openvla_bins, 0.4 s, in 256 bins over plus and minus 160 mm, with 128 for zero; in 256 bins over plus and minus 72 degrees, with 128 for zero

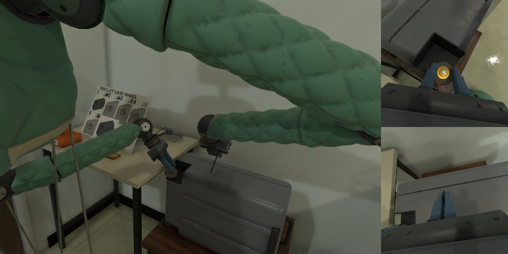R 116 112 970, 24 53 81, 89 22 -40, 4. L -82 171 1014, 56 80 20, -14 34 -93, 34. Base. Camera 559, 7 -93 -35

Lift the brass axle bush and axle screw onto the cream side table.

128 128 128 128 128 128 1 128 129 129 128 128 128 0 128 128 128
